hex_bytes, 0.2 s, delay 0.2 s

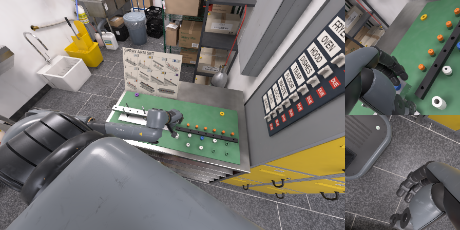R 272 917 -272, -40 63 -67, 31 78 54, 32, tips 17 23 124, 26 71 125, 6 71 124, -15 71 121. L 16 612 330, 0 100 3, -64 2 -77, 39, tips 17 -19 124, 26 -74 125, 6 -75 125, -13 -40 67. Base. Head 31 57. Camera 1619, 0 84 54, 100 0 0

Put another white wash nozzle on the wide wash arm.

800800800800800800AD28008008008008008008008008008008008009397548567FE8139BE982800800800800800800800800800800800800800800800800800
